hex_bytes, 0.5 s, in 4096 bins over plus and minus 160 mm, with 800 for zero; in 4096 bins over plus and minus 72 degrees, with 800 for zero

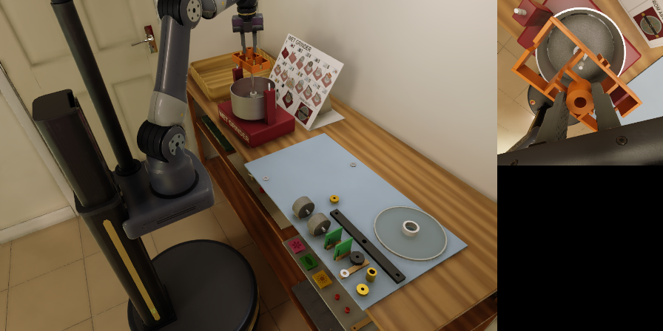R -32 493 1258, 0 100 -1, 100 0 0, 29. Base. Camera 841, -5 65 76, 100 7 0

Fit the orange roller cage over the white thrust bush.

84D80886C800800800FFF800800800
